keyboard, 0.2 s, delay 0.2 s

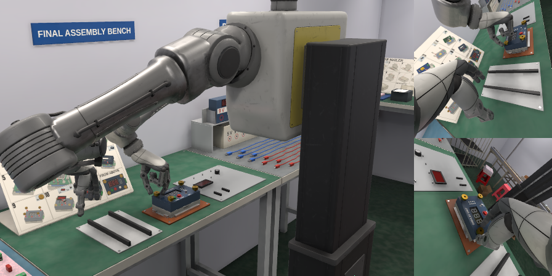R -163 545 1251, -1 100 -2, 100 1 -10, 11, tips 15 31 133, 17 70 135, 7 48 70, -11 45 62. L -330 504 1073, 0 100 0, -3 0 -100, 84, tips 11 -1 133, 26 -101 135, 7 -101 135, -11 -43 71. Base. Camera 1418, 0 28 96, 100 0 0

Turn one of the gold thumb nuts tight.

R> r1 q1 x6 thumb 1 2 0 index 1 -2 0
